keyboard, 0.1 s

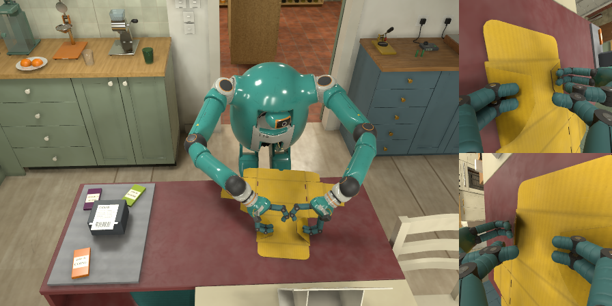R 187 1073 857, 69 69 -19, -72 69 -9, 43, tips 0 -31 129, 12 30 131, -12 29 131. L 257 1069 854, -70 69 -18, -71 -66 26, 44, tips 0 31 129, 12 -30 131, -12 -30 130. Base. Camera 1113, 0 64 76, 100 0 0

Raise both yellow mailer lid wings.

R> a2 r3 L> d1 w1 x1
